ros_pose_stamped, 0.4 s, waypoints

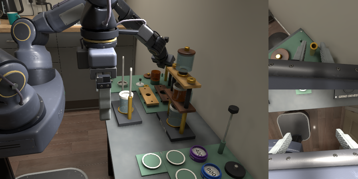R 303 -321 272, 0 0 -100, 0 -100 0, 110. L 710 280 83, 51 49 -70, 69 -72 0, 33. Base. Camera 276 -710 503, 22 86 -47, 97 -22 4
right_pose: {position: {x: 0.3029, y: -0.3212, z: 0.2718}, orientation: {x: 1.000, y: 0.000, z: -0.001, w: 0.000}}
right_gripper: {position: 0.1100}
left_pose: {position: {x: 0.7095, y: 0.2797, z: 0.0832}, orientation: {x: -0.856, y: -0.345, z: -0.357, w: 0.145}}
left_gripper: {position: 0.0331}
base: {forward: 0.0000, left: 0.0000, turn_left: 0.000}

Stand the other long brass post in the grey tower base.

right_pose: {position: {x: 0.3031, y: -0.3211, z: 0.2718}, orientation: {x: 1.000, y: 0.000, z: -0.001, w: 0.000}}
left_pose: {position: {x: 0.7091, y: 0.2797, z: 0.0835}, orientation: {x: -0.857, y: -0.347, z: -0.355, w: 0.142}}
left_gripper: {position: 0.0001}
base: {forward: 0.0001, left: -0.0001, turn_left: 0.000}
